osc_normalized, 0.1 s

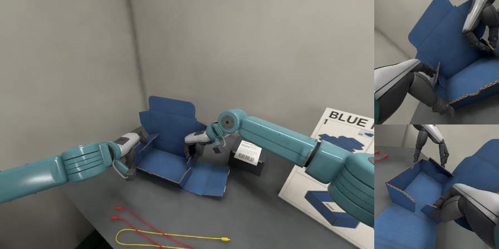R 625 49 845, -5 9 -99, 43 90 6, 0, tips 14 43 123, 19 55 125, 5 54 124. L 589 234 880, 41 -1 -91, -91 4 -41, 96, tips 16 9 124, 21 -105 124, 4 -103 125. Base. Head 8 31. Camera 218 12 1245, 85 11 -52, 13 -99 0

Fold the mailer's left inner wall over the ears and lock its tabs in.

[0.000, -0.004, -0.010, 0.000, 0.000, 0.000, 1.00, 0.000, 0.000, 0.000, 0.000, 0.000, 0.000, 0.000, 0.000, 0.000, 0.013, 0.000, 0.001, -0.003, -0.005, -0.004, -0.61, 0.000, 0.000, 0.000, 0.000, 0.014, 0.001, 0.000, 0.015, 0.000, 0.000, 0.000, 0.000, 0.000, 0.000]
